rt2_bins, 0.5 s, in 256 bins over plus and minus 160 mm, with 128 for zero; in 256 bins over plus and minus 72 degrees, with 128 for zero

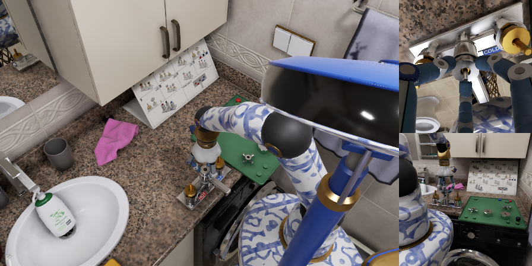R 353 232 101, 0 0 -100, -29 -96 0, 28, tips 0 -22 146, 19 11 146, -19 11 146. Base. Camera -260 428 1071, 61 -17 -77, -26 -97 1

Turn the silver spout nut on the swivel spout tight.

0 128 129 128 128 128 68 228 128 101 144 160 145 155 97 147 155 128 128 128
